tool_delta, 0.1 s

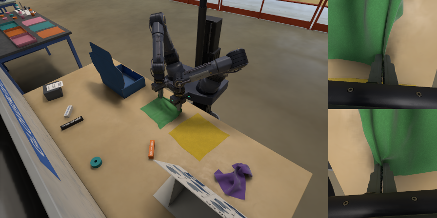R -72 836 984, 0 100 1, -78 1 -62, 2. L 46 832 844, 0 100 0, 78 0 63, 2. Base. Camera 1675, -4 70 71, 100 6 0

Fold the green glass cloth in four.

R498489488500500497498 L501513491500500497501 B500500500
